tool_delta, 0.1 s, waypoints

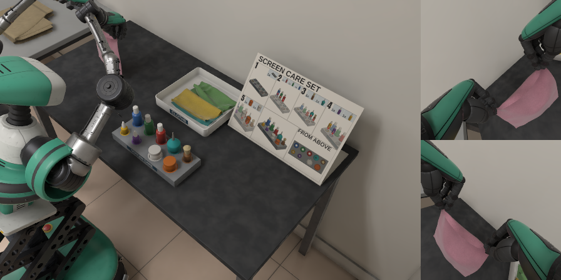R -371 905 1350, 1 99 15, 50 -14 85, 0, tips 14 43 125, 22 49 125, 4 51 126, -13 47 122, -27 49 110. L -485 908 1460, 15 99 2, -81 13 -58, 0, tips 14 -41 125, 23 -50 126, 3 -50 125, -13 -47 122, -27 -49 109. Base. Camera 1124, 1 75 66, 100 -1 0

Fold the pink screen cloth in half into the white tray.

R492499490501500500500t502511496i499495498m500496498r500500500l500500500 L509498491499500500501t502487496i498507497m501504498r500499500l500499500 B500500500
